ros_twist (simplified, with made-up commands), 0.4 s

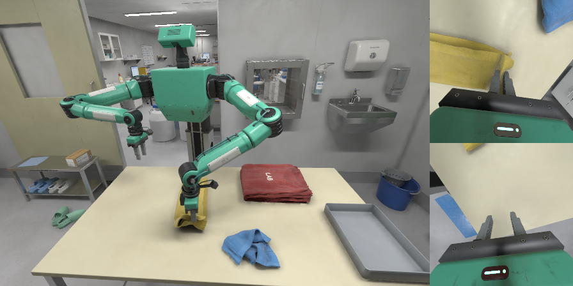R 384 -137 201, 0 1 -100, 100 4 0, 41. L 602 241 74, 1 0 -100, 94 33 1, 8. Base. Camera 1143 513 679, -87 -27 -42, -28 96 -4

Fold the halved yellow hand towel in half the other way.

right_twist: {linear: {x: 0.000, y: 0.000, z: 0.000}, angular: {x: 0.00, y: 0.00, z: 0.00}}
right_gripper: {position: 0.041}
left_twist: {linear: {x: -0.059, y: -0.023, z: 0.072}, angular: {x: 0.00, y: 0.00, z: -0.02}}
left_gripper: {position: 0.006}
cmd_vel: {linear: {x: 0.000, y: 0.000}, angular: {z: 0.000}}
